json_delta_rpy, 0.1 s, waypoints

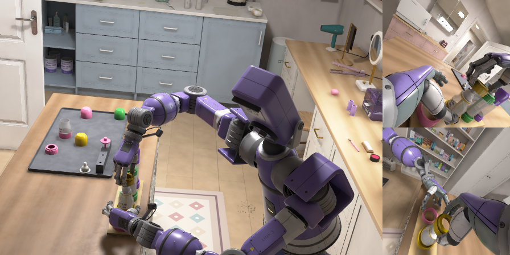R 420 -341 154, 0 0 -100, 80 60 0, 48, tips 15 12 124, 24 75 125, 7 75 125, -11 43 56. L 455 -277 87, -49 -82 -30, -86 51 0, 78, tips 15 0 124, 24 -93 125, 6 -93 125, -10 -41 66. Base. Camera 1054 1030 1155, -48 -75 -46, -86 49 10

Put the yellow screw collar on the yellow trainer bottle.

{"right": {"position": {"x": -0.1, "y": 0.3, "z": 0.2}, "rotation": {"roll": 0.1, "pitch": 0.2, "yaw": -0.5}, "grip": 0.35, "thumb": {"thumb_x": 1.0, "thumb_y": 13.4, "thumb_z": -1.5}, "index": {"index_x": -0.8, "index_y": -6.1, "index_z": -1.0}, "middle": {"middle_x": -0.1, "middle_y": -7.5, "middle_z": -1.9}, "ring": {"ring_x": 0.5, "ring_y": -0.4, "ring_z": 0.3}}, "left": {"position": {"x": -6.4, "y": -13.5, "z": -12.1}, "rotation": {"roll": 0.1, "pitch": 0.0, "yaw": 0.5}, "thumb": {"thumb_x": -0.1, "thumb_y": 0.2, "thumb_z": 0.0}, "index": {"index_x": 0.0, "index_y": 0.2, "index_z": 0.0}, "middle": {"middle_x": 0.5, "middle_y": -1.3, "middle_z": 0.5}, "ring": {"ring_x": 0.0, "ring_y": 0.0, "ring_z": -0.3}}, "base": {"forward": -0.3, "left": -0.5, "turn_left": 0.0}}
